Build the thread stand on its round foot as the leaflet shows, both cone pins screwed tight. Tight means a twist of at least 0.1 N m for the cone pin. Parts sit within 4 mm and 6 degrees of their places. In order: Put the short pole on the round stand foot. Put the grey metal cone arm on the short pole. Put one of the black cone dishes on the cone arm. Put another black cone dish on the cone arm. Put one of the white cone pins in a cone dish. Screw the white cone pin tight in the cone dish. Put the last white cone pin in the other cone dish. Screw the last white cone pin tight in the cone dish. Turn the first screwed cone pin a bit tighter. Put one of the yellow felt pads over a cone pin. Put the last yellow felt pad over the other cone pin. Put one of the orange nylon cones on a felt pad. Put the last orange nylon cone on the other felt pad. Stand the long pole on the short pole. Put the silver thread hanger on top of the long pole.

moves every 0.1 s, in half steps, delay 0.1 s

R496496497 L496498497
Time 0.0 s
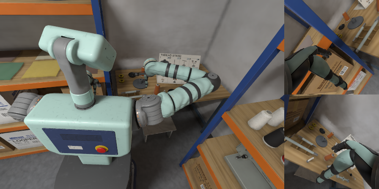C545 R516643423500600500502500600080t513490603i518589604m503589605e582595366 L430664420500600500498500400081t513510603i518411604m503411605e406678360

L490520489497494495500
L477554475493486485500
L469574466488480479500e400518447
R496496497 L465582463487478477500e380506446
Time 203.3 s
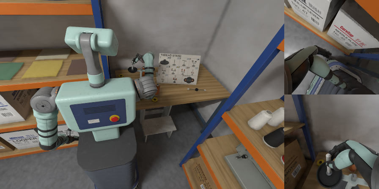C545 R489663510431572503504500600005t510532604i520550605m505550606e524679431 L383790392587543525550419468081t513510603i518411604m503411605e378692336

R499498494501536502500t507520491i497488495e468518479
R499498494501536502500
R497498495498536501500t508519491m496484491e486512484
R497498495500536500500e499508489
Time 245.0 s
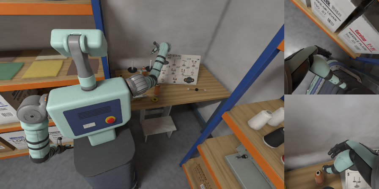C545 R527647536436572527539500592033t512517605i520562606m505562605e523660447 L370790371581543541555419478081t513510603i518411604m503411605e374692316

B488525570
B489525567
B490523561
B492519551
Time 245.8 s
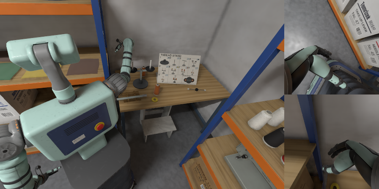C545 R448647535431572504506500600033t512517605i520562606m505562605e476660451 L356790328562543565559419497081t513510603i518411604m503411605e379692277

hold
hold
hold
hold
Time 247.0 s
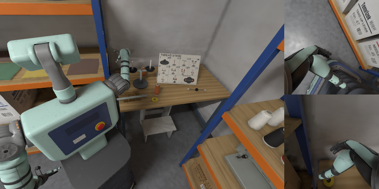C545 R452675538445582516529501596071t512497605i520581606m505581605e476671442 L356790328562543565559419497081t513510603i518411604m503411605e379692277

R510598507497526484500
R508596507498524486500
R508582507499520487500
R506570504499518487500
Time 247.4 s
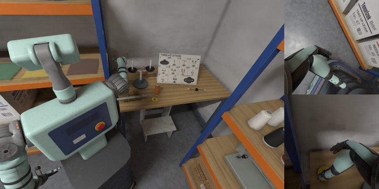C545 R454698540458588523546499589072t512497605i520581606m505581605e474676438 L356790328562543565559419497081t513510603i518411604m503411605e379692277

R505556502499516489500
R505544502498512492500
R503524501500508496500
hold
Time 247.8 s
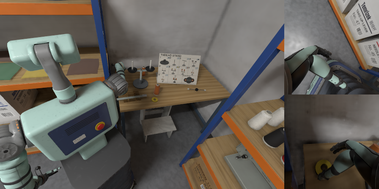C545 R456712542468591526556497583072t512497605i520581606m505581605e471676438 L356790328562543565559419497081t513510603i518411604m503411605e379692277

R501496497500500500500
R501496497
hold
Ri499502500m500495499
Rt501497499i497504499m499477493
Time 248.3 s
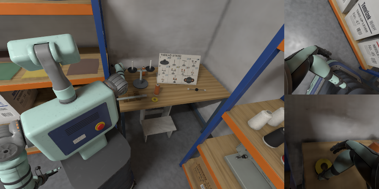C545 R456713542469591526557496582072t512497605i520581606m505581605e471676438 L356790328562543565559419497081t513510603i518411604m503411605e379692277

Rt501495499i495506499m499464479
Rt500494499i494506499m500464463
Rt500495499m501479469
hold
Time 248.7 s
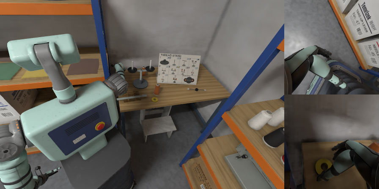C545 R456713542469591526557496582061t513492604i515588604m504544584e471676438 L356790328562543565559419497081t513510603i518411604m503411605e379692277

Rm501498494
Rm500499495
R500498500t500502501i500497501m500500496
R500512500t500505501i500495501
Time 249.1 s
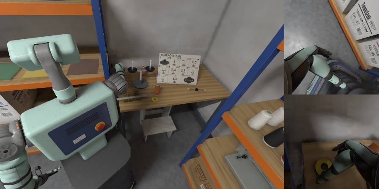C545 R456713542469591526557496582060t513489603i513587604m505536565e471676438 L356790328562543565559419497081t513510603i518411604m503411605e379692277

R500526500
R500534500t500505501i500497500
R500536500
R502526499
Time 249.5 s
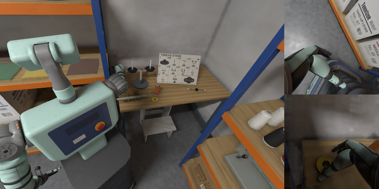C545 R456719542469591526557496582052t513494604i513582606m505537562e471675438 L356790328562543565559419497081t513510603i518411604m503411605e379692277

R501514497498500501500i500497501
Rt500505501i500493501m500500498
R501498497t500500499i500501500m501500500
Rt500501501i500499500m500500499
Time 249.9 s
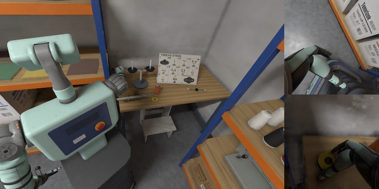C545 R456723542468591525557497582048t513497605i513578606m505537562e471674439 L356790328562543565559419497081t513510603i518411604m503411605e379692277

Rt500503501i500497500m500500498
Rt499506501i500493500m500500497
Ri500494500m500500497
Rt499506500m500500497
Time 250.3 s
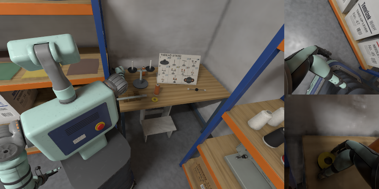C545 R456723542468591525557497582044t514498606i513574606m505537560e471674439 L356790328562543565559419497081t513510603i518411604m503411605e379692277

Rt499506500i500497500
Ri500497500m500500497
Rt499505500i500497500
Rt499506500i500497500m500500498
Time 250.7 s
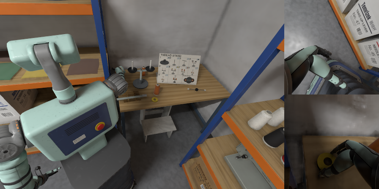C545 R456723542468591525557498582038t514502606i513570606m505537556e471674439 L356790328562543565559419497081t513510603i518411604m503411605e379692277

Rm500500498
hold
Ri500497500m500501498
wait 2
R502474499t499506499i500496499
R504444498
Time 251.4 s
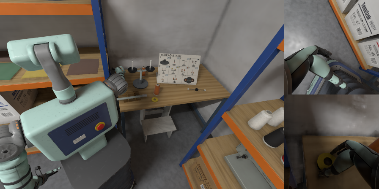C545 R456723542468591525557498582037t514504605i513569606m505538553e471674439 L356790328562543565559419497081t513510603i518411604m503411605e379692277

R506420493502492499500i501495499
R510404489502486499500t500508500i501492499
R516396486502480499500t501509500i501491499
R519394484502478499500t501510500
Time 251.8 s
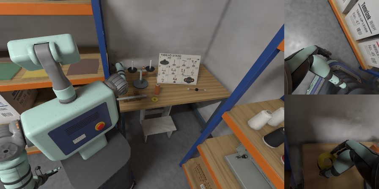C545 R457708541467591524553497585036t513505605i513569605m505538552e472676437 L356790328562543565559419497081t513510603i518411604m503411605e379692277

R519394484500476500500e526488512
R517396483500476500500
R519394484500476500500
R519394484500476500500
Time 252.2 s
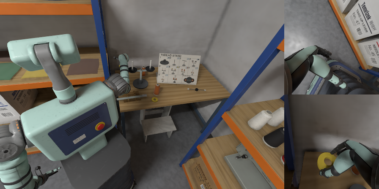C545 R461686537464591519537496593035t513505605i513568605m505538552e477675439 L356790328562543565559419497081t513510603i518411604m503411605e379692277

R520394482500476500500
R523394478500476500500
R527396477501476502500
R531400472501476502500
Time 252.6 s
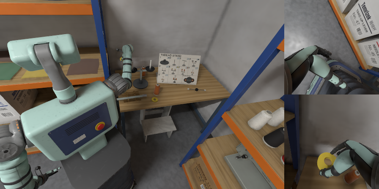C545 R465663533461591513520495598035t513505605i513568605m505538552e479667445 L356790328562543565559419497081t513510603i518411604m503411605e379692277

R543420460500476500500
R556442445500476500500
R567470436500476500500
R571488434500476500500
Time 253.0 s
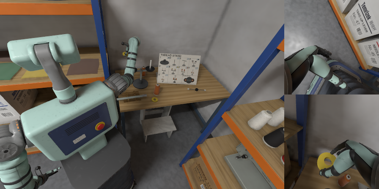C545 R474647525459591507503494600035t513505605i513568605m505538552e483661449 L356790328562543565559419497081t513510603i518411604m503411605e379692277

R563500442500480500500e557512476
R549508453499486498500e567514469
R529520471e545516473
R512526488e509518482
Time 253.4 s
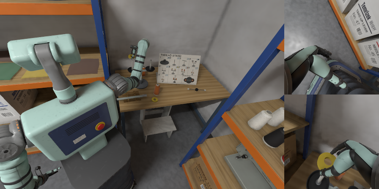C545 R487647512459591502489493599035t513505605i513568605m505538552e495664444 L356790328562543565559419497081t513510603i518411604m503411605e379692277

R502516495
hold
hold
R501496497
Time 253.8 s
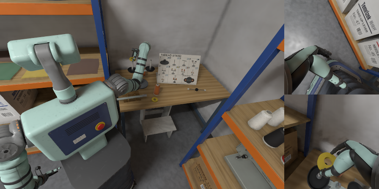C545 R489651511459591501488494599035t513505605i513568605m505538552e496667441 L356790328562543565559419497081t513510603i518411604m503411605e379692277

R501498497t502509500i500492500
R498504501495498498500
R497510504492500497500
R498510501495500498500
R499506498
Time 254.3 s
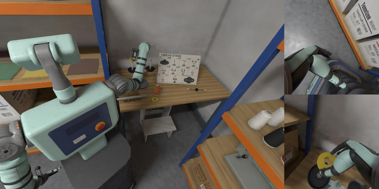C545 R488653511460592498487497599035t515505605i513569606m505538552e497666441 L356790328562543565559419497081t513510603i518411604m503411605e379692277

R499504498
R499506498
R501520497
R501534497
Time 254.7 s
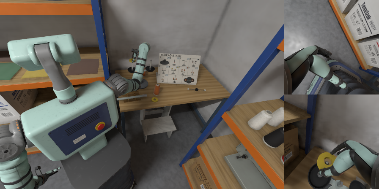C545 R488655511460592497487498599035t515505605i513569606m505538552e496667441 L356790328562543565559419497081t513510603i518411604m503411605e379692277

R499540498e479524488
R498540496e478524486
R500538496t499509500e484522485
R501538497e488520484
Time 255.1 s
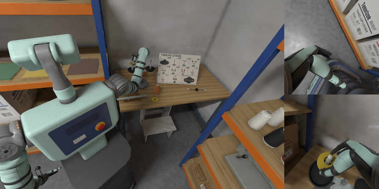C545 R488664511460592497487498599035t515505605i513569606m505538552e492672438 L356790328562543565559419497081t513510603i518411604m503411605e379692277

R499540498e488518484
R501540497e488518484
R501540497
R499538498
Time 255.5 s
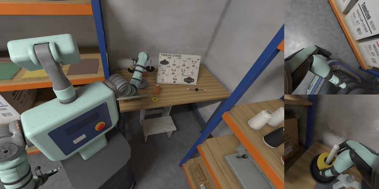C545 R488674511460592497487498599035t514505605i513569606m505538552e490676434 L356790328562543565559419497081t513510603i518411604m503411605e379692277

R501520497
R500504496
hold
hold
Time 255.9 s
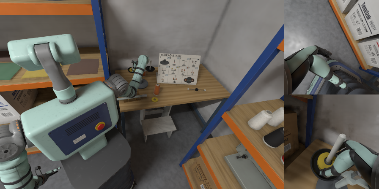C545 R488680511460592497487498599035t514505605i513569606m505538552e489679432 L356790328562543565559419497081t513510603i518411604m503411605e379692277

hold
hold
R499494498
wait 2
R499496498
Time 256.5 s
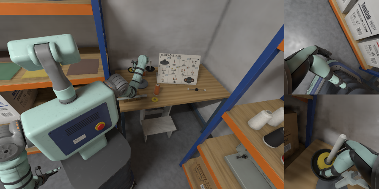C545 R488679511460592497487498599035t514505605i513569606m505538552e489678432 L356790328562543565559419497081t513510603i518411604m503411605e379692277

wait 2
R501494497t500504500i500495500
Rt499500500i500499500
R501494497t500499500i500501500
R499494498t500499500i500502500
R499494498t500498500i500502500
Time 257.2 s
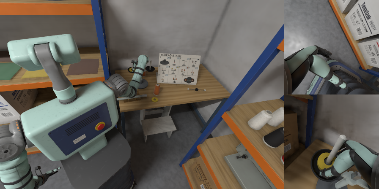C545 R488679511460592497487498599037t513504605i512570606m505538552e489678432 L356790328562543565559419497081t513510603i518411604m503411605e379692277

R501488497t500497500i500503500
R501468497t500496500i500506500m500499504
R499444498t500498500m500498506
R501420497m500499507e513468532
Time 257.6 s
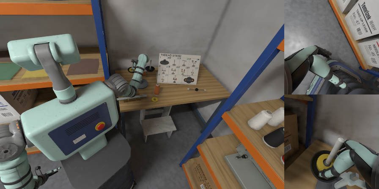C545 R488676511460592497487498599042t513501605i512574606m505537553e490677433 L356790328562543565559419497081t513510603i518411604m503411605e379692277

R503404496m500500505e519458535
R508400489500502500500t499501500m500501504e534454530
R519408480500508500500t499497500i500505500e556458511
R534440464500518500500
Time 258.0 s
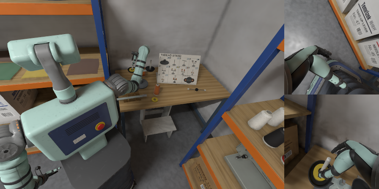C545 R489657511461592497488498599044t513500605i512577606m505536561e495669440 L356790328562543565559419497081t513510603i518411604m503411605e379692277

R547474449501530502500t500497500m500500501
R553490444501536502500e563520446
R555496443500536500500e565516441
R553498444500534500500e552514445
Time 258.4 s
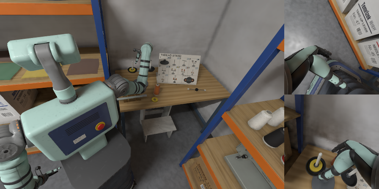C545 R498650502461592506509497600050t513497605i512582606m505537562e508669433 L356790328562543565559419497081t513510603i518411604m503411605e379692277

R553498444499534503500e540512448
R553498444498536501500e537510447
R556500445500536500500e546504439
R554508446500536500500e547504430
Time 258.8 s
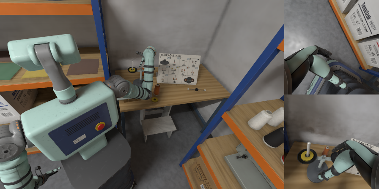C545 R510649490464592516535497594050t513497605i512582606m505537563e518672421 L356790328562543565559419497081t513510603i518411604m503411605e379692277

R551516448500536500500e530512436
R544530453500536500500e501528445
R539546460497536499500e476540454
R532554465497536499500e461546459
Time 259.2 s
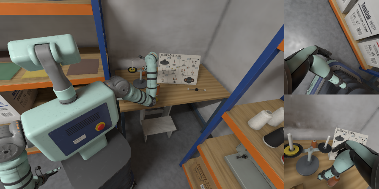C545 R521654479469591527559497580050t513497605i512582606m505537563e523676407 L356790328562543565559419497081t513510603i518411604m503411605e379692277

R528560469500536500500
R524564471500536500500
R523564474499536498500
R521564475499536498500
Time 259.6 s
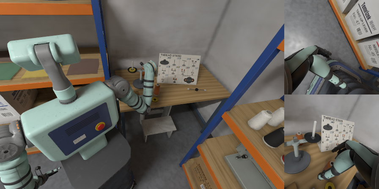C545 R528667472477591534579497561050t513497605i512582606m505537563e513686397 L356790328562543565559419497081t513510603i518411604m503411605e379692277

R519566475499536498500
R520566477500536500500
R519568480500536500500
R518568481500536500500
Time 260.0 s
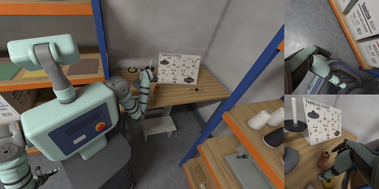C545 R533682467488591539593497537050t513497605i512582606m505537563e503692387 L356790328562543565559419497081t513510603i518411604m503411605e379692277

R517568479500536500500
R519566478499536498500e469508472
R519566480499536498500e474506477
R518564481500534500500e472506487
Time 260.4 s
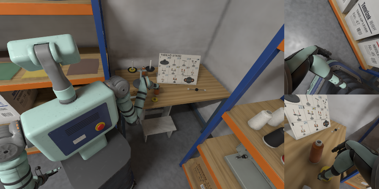C545 R538698462499591540599497510050t513497605i512582606m505537563e495694380 L356790328562543565559419497081t513510603i518411604m503411605e379692277

R516558482500532500500e472506493
R513548485500526500500
R508534489500520500500
R504518494
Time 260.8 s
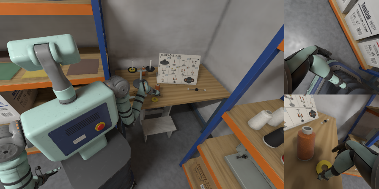C545 R541711458508591540599497487050t513497605i512582606m505537563e489696378 L356790328562543565559419497081t513510603i518411604m503411605e379692277

R501504497499504498500
hold
R500496500500500500500
R501500502
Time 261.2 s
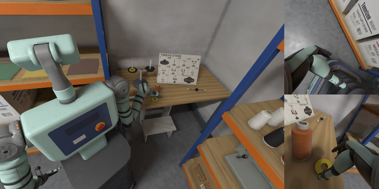C545 R542713458511591539598496481050t513497605i512582606m505537563e488696378 L356790328562543565559419497081t513510603i518411604m503411605e379692277

R501512502
R499524503
R498534501
R500538500
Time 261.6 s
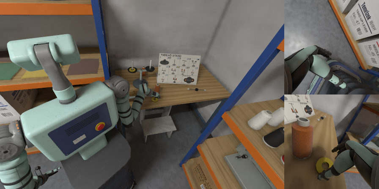C545 R542717458510591539598497482050t513497605i512582606m505537563e488696378 L356790328562543565559419497081t513510603i518411604m503411605e379692277

R500528500
R500514500
R500504500
R501500497
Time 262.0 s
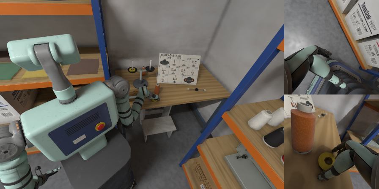C545 R542723458510591539598497482050t513497605i512582606m505537563e488696376 L356790328562543565559419497081t513510603i518411604m503411605e379692277

Rt500502500i500499500e506498495
Rt499505500i500497500
Rt499505500i500497500
Rt499505500i500497500
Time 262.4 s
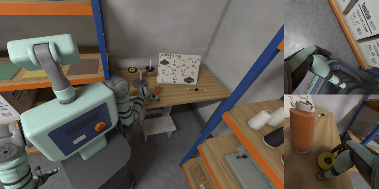C545 R542723458510591539598497482048t514497604i512580606m505537563e488695376 L356790328562543565559419497081t513510603i518411604m503411605e379692277

Rt499505500i500497500
Rt499505500
Rt499505500i500498499
Rt499505500i500497499
Rt499505500i500496500
Rt499505500i500494500
Rt499505500i500494500
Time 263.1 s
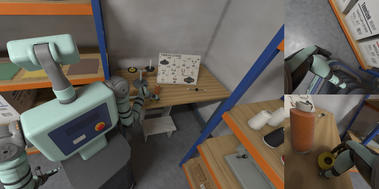C545 R542723458510591539598497482038t514504604i512573605m505537563e488696376 L356790328562543565559419497081t513510603i518411604m503411605e379692277

Rt499502500i500499500
Rt499507500i500496500m500500499
Rt500510500i501492500m500500497
hold
Rt500510500i501491500m500500497
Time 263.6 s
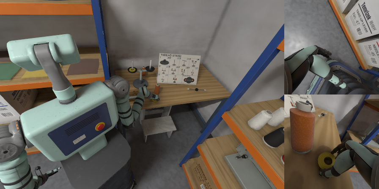C545 R542723458510591539598497482036t514505604i512571605m505537561e488696376 L356790328562543565559419497081t513510603i518411604m503411605e379692277

Rm500500497
Rt499510500
Rm500500497
R501496502
R501480502
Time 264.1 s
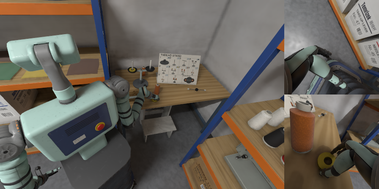C545 R542723458510591539598497482036t514505604i513570605m505537556e488696376 L356790328562543565559419497081t513510603i518411604m503411605e379692277

R500462500t500510500m500500498
R501456497
R501456497
R503462496m500501498
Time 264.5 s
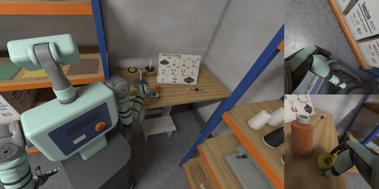C545 R542716458510591539598497482035t513506605i513571605m505537554e488696377 L356790328562543565559419497081t513510603i518411604m503411605e379692277

R502470495
R501482497e504500500
R502492499500502500500
hold
